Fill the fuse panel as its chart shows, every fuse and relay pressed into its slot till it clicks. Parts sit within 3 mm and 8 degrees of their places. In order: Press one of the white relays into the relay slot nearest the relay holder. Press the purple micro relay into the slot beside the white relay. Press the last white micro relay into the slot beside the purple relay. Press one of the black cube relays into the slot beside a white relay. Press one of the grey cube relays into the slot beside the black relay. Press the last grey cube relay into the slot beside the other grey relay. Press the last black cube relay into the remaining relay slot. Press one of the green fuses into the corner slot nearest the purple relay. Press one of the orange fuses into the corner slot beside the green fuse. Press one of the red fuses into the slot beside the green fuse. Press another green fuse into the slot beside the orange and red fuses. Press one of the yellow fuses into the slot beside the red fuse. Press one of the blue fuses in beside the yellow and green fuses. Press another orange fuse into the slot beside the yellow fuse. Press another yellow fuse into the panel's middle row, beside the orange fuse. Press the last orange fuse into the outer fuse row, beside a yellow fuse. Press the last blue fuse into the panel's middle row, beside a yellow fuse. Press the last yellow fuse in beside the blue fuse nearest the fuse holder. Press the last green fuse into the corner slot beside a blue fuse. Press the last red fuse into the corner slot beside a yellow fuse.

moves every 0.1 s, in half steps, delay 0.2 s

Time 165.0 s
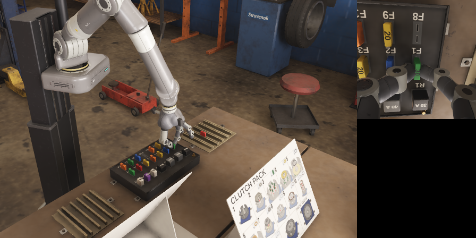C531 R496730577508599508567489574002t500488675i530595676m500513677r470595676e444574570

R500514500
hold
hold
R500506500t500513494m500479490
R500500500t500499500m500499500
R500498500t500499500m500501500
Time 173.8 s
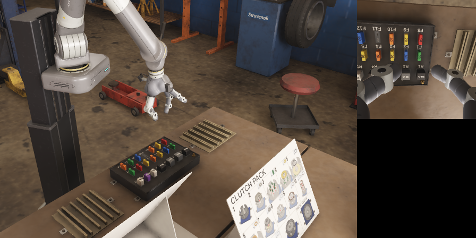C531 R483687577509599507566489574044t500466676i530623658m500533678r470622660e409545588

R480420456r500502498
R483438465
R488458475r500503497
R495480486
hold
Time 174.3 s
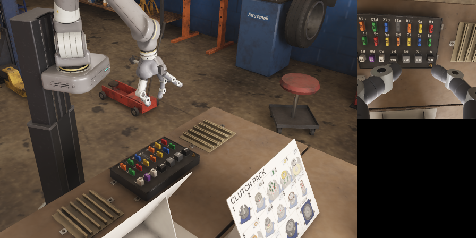C531 R477666566508599507566489574044t500465676i530624657m500533678r470623659e400540599

R500500500
hold
hold
hold
hold
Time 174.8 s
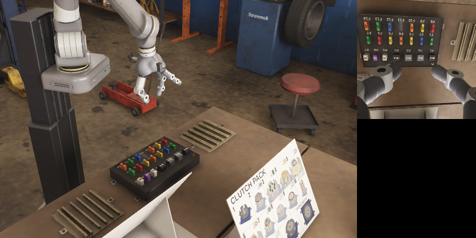C531 R476665565508599507567489574044t500465676i530624657m500533678r470622659e400540599

hold
hold
hold
hold
hold
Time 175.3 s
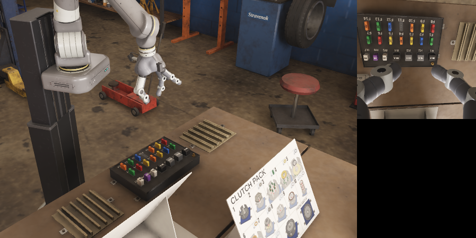C531 R476665565508599507567489574044t500465676i530624657m500533678r470622659e400540599

done
